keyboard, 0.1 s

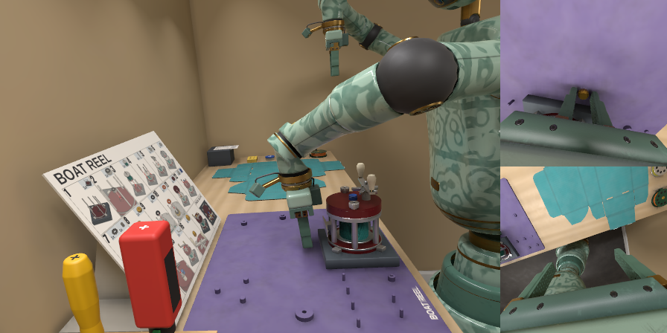R 276 -12 1112, 0 100 0, 19 0 98, 110. L 90 333 656, 11 99 -1, 9 0 100, 26. Base. Camera 358, -2 24 97, 100 10 0

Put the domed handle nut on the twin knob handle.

L> x17
